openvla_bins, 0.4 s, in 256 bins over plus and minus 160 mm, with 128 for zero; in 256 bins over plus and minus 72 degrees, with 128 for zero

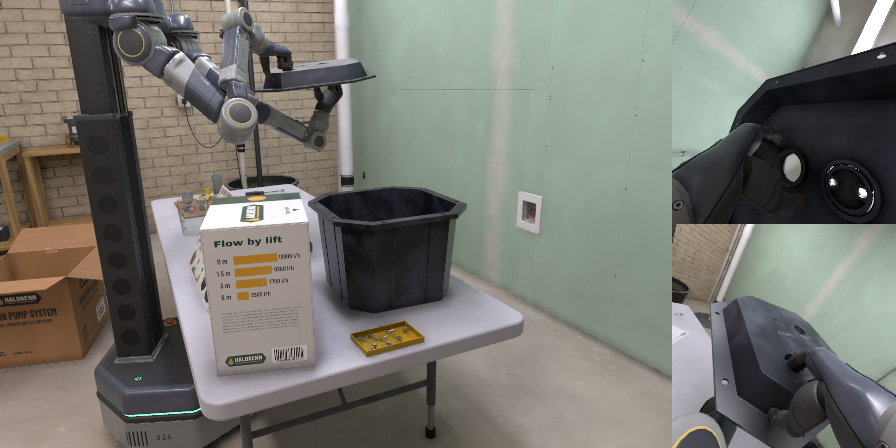R -175 -448 1537, 19 80 58, 57 -56 59, 48, tips 15 18 124, 22 82 125, 7 78 126, -10 43 56, -22 42 51. L -42 -520 1679, -13 -85 -52, -63 48 -62, 70, tips 15 -5 125, 24 -87 125, 7 -93 125, -10 -40 64, -22 -39 58. Base. Camera 1107, -4 -96 -28

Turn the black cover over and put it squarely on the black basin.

139 107 101 111 128 131 89 128 128 128 128 128 128 128 128 128 128 128 128 128 128 128 131 145 154 145 121 129 171 127 136 128 129 124 128 128 126 128 128 128 128 128 128 129 128 128 128
